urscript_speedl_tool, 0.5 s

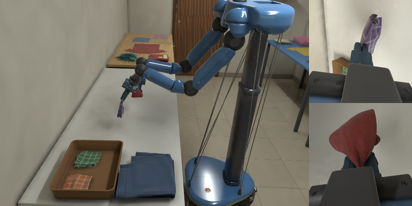R -110 783 1708, -13 99 1, -99 -13 7, 18. L -188 730 1501, -52 85 3, 85 52 -5, 3. Base. Camera 950, 1 45 89, 100 -2 0

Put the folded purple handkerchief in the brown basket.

speedl(in_tool([0.000, 0.000, 0.000, 0.00, 0.00, 0.00]), a=5) # right
rq_move(230) # right
speedl(in_tool([0.000, 0.000, 0.000, 0.00, 0.00, 0.00]), a=5) # left
rq_move(255) # left
set_base([0.009, 0.044, 0.000])
